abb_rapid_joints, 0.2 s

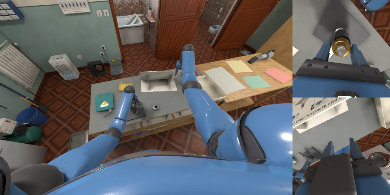R joints 17 57 47 0 -104 1, 693 -405 299, 0 0 -100, -31 -95 0, 49. L joints -21 24 76 0 -100 56, 546 36 125, 0 0 -100, -57 82 0, 58. Torso joints 805. Base. Camera 101 -12 899, 55 -9 -83, -16 -99 0
T_ROB_R: MoveAbsJ [17.2,57.1,46.7,0.0,-103.9,1.2], vmax, fine, tool0;
T_ROB_R: g_MoveTo 48.5;
T_ROB_L: MoveAbsJ [-21.1,23.7,76.0,0.0,-99.6,55.7], vmax, fine, tool0;
T_ROB_L: g_MoveTo 58.2;
Set_torso [804.9];
Set_base [0.0,0.0,0.0];

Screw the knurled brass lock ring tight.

T_ROB_L: MoveAbsJ [-21.2,23.8,75.8,-0.1,-99.6,83.2], vmax, fine, tool0;
Set_base [0.1,0.0,0.0];
